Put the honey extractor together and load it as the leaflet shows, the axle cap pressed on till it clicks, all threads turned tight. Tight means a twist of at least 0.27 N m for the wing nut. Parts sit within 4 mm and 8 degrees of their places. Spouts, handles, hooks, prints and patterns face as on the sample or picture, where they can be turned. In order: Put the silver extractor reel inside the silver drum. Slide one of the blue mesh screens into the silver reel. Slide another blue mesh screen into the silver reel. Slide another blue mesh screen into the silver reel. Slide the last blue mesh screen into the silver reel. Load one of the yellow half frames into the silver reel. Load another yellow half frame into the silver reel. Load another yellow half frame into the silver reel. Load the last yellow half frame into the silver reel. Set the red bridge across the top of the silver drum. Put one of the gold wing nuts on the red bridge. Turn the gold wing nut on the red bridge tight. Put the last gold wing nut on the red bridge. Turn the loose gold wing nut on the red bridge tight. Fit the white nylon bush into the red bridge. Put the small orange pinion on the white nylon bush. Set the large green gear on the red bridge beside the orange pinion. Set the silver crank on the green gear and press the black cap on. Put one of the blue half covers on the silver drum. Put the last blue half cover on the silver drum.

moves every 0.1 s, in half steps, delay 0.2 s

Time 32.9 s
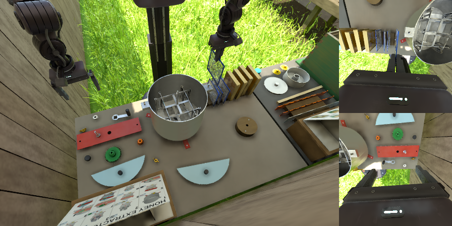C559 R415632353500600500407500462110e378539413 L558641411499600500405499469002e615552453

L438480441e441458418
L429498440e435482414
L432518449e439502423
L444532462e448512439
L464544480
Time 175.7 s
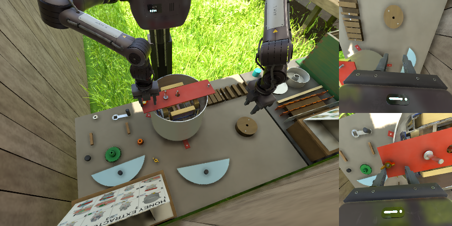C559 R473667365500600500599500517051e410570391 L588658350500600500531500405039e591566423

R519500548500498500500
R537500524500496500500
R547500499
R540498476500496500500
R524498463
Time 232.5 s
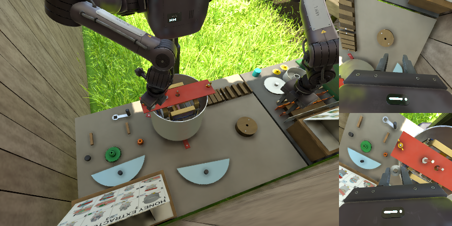C559 R482651352479597515560500580028e435553369 L625658351500600500546500411039e617566422

R569466570e551476508
R564482574e551478510
R551502568e547488505
R536524559
R525550546
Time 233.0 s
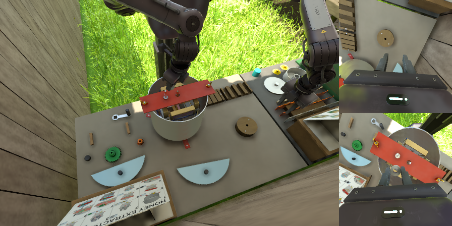C559 R503640370479597515560501580028e450540374 L625658351500600500546500411039e617566422

R516564535
R506564521e524548473
R500554511
R498538505
R496522501
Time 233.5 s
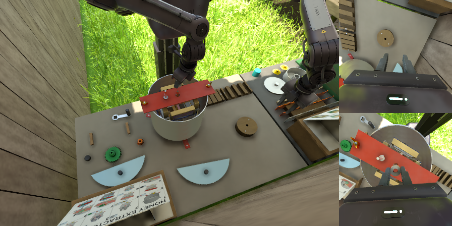C559 R510653381479596516560500580028e459548369 L625658351500600500546500411039e617566422

R496508501
hold
hold
hold
hold
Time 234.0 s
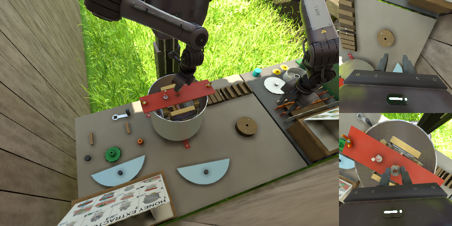C559 R510659382479597516560500580028e460551367 L625658351500600500546500411039e617566422

R496500501
R494500502
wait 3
R498500501
R496504500
R493510499
R496510500
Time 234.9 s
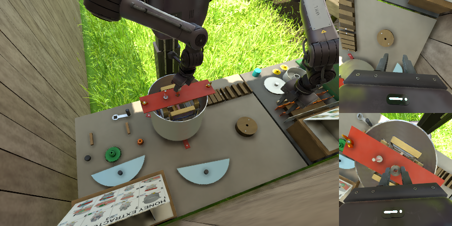C559 R510659381479597516560500580028e460551367 L625658351500600500546500411039e617566422

R496510501
R499510503
R499510503
R500510500
R500510500
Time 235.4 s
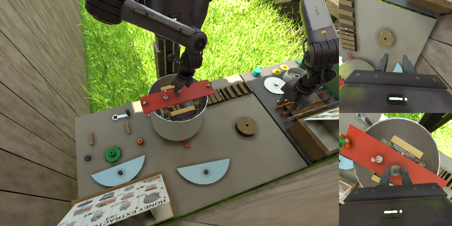C559 R509662381479597516560500580028e461553367 L625658351500600500546500411039e617566422

R499510503
R497510503
R496510501
R498510501
R498510501
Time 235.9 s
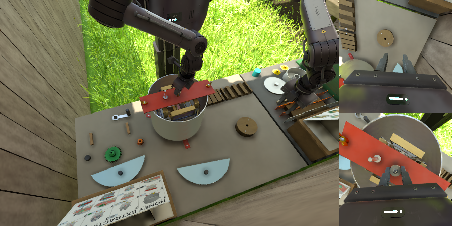C559 R510665381479597516560500580028e462555366 L625658351500600500546500411039e617566422

R498510501
R497510503
R497510503
R498510501
R498510501
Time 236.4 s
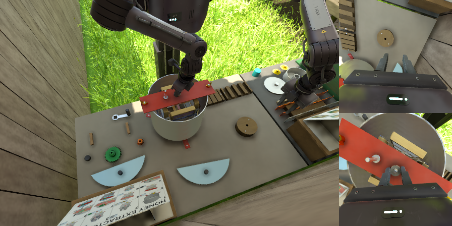C559 R510668381479597516560500580028e463557365 L625658351500600500546500411039e617566422

R498510501
R498512501
R498516501
R498516501
R498500501
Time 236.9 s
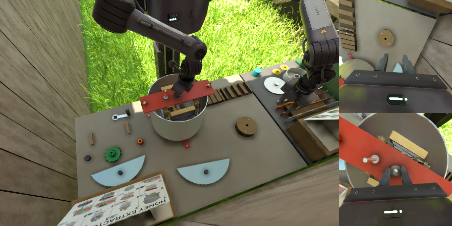C559 R510670381479597516560500580028e464558365 L625658351500600500546500411039e617566422

hold
hold
hold
hold
hold
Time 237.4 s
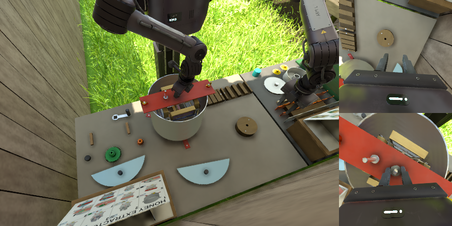C559 R510670381479596516560500580028e464559365 L625658351500600501546500411039e617566422

R498500501500500500520
hold
hold
hold
hold
R497498503
